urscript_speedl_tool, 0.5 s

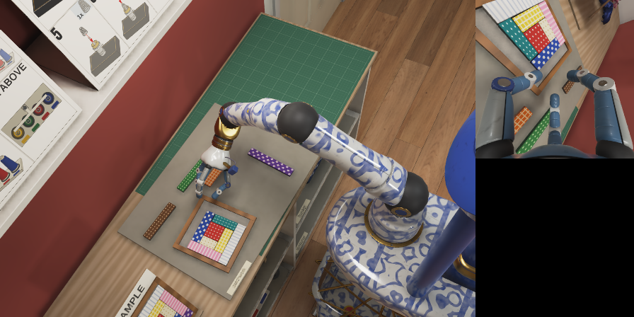R -228 1358 670, -39 65 -65, -91 -39 16, 46, tips 0 -31 147, 27 15 147, -27 15 146. Base. Camera 1447, -8 86 50, 100 9 0

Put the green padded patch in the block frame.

speedl(in_tool([-0.164, 0.094, -0.054, -0.09, 0.03, 0.11]), a=5)
rq_move(173)
set_thumb([0.000, 0.000, 0.000])
set_index([0.000, 0.000, 0.000])
set_middle([0.000, 0.000, 0.000])
set_base([0.000, 0.000, 0.000])
